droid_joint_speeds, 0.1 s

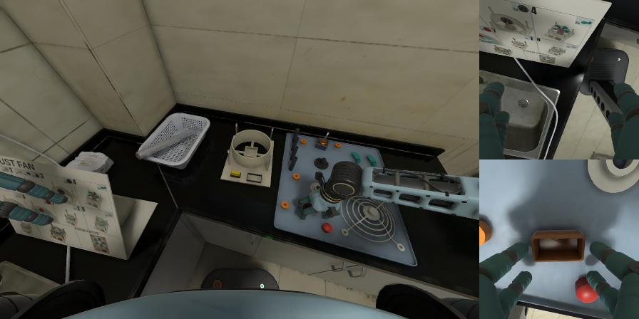R joints 93 71 -122 128 71 -66 149, 343 -260 32, 0 0 -100, 3 -100 0, 64, tips 19 -40 131, 19 40 131, -19 40 131, -19 -40 131. L joints 91 114 -54 136 -62 115 -62, 231 392 330, 0 0 -100, 0 -100 0, 112, tips 19 66 131, 19 -66 131, -19 -66 131, -19 66 131. Torso joints 670. Base. Head 0 52. Camera 127 1 599, 62 1 -78, 1 -100 0

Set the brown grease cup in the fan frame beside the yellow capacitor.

[0.00, 0.00, 0.00, 0.00, 0.00, 0.00, 0.00, 0.58, 0.000, -0.040, 0.000, 0.000, 0.020, 0.000, 0.000, 0.010, -0.010, 0.000, -0.010, -0.010, 0.00, 0.00, 0.00, 0.00, 0.00, 0.00, 0.00, 0.00, 0.000, 0.000, 0.000, 0.000, 0.000, 0.000, 0.000, 0.000, 0.000, 0.000, 0.000, 0.000, 0.000, 0.000, 0.000, 0.00, 0.00, 0.00]
